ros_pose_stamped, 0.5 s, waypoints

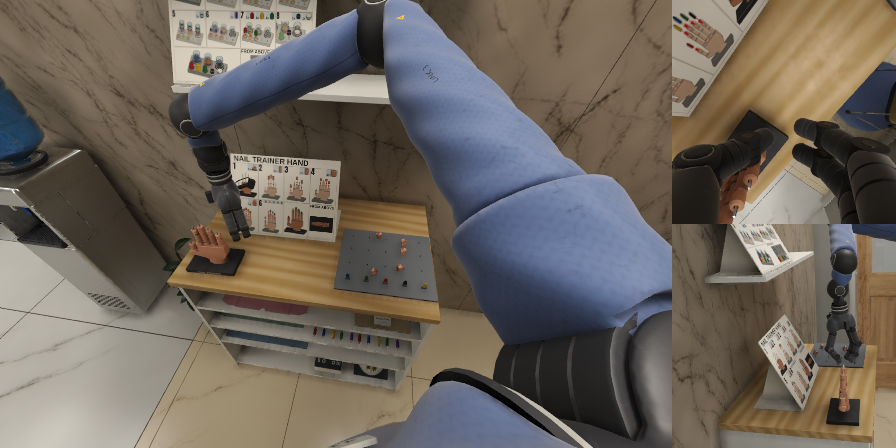R 781 -20 169, -8 -1 -100, -100 -3 8, 20, tips 0 -22 177, 15 20 178, -15 20 178. Head -26 43. Camera 133 -39 744, 65 -31 -69, -43 -90 0
pose: {position: {x: 0.7808, y: -0.0197, z: 0.1693}, orientation: {x: 0.717, y: -0.696, z: -0.027, w: 0.031}}
gripper: {position: 0.0198}
thumb: {thumb_x: 0.0000, thumb_y: -0.0222, thumb_z: 0.1765}
index: {index_x: 0.0152, index_y: 0.0199, index_z: 0.1777}
middle: {middle_x: -0.0152, middle_y: 0.0204, middle_z: 0.1783}
head: {pan: -0.450, tilt: 0.756}

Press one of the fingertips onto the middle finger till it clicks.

pose: {position: {x: 0.6814, y: -0.1826, z: 0.1252}, orientation: {x: 0.816, y: -0.577, z: -0.021, w: 0.027}}
gripper: {position: 0.0200}
thumb: {thumb_x: 0.0000, thumb_y: -0.0223, thumb_z: 0.1765}
index: {index_x: 0.0152, index_y: 0.0201, index_z: 0.1777}
middle: {middle_x: -0.0152, middle_y: 0.0206, middle_z: 0.1782}
head: {pan: -0.448, tilt: 0.756}
